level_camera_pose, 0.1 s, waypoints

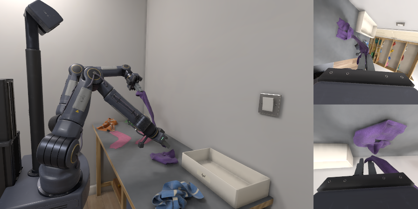R 70 366 959, 60 67 44, -59 0 80, 12. L -101 85 1146, 54 58 -62, 38 -82 -43, 3. Base. Camera 1231, 1 14 99, 100 -4 0
R517592490560567544441500580012 L475521536554558438538418457003 B500500500

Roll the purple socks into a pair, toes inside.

R518592489560567544441500581012 L476524535553559438538419456000
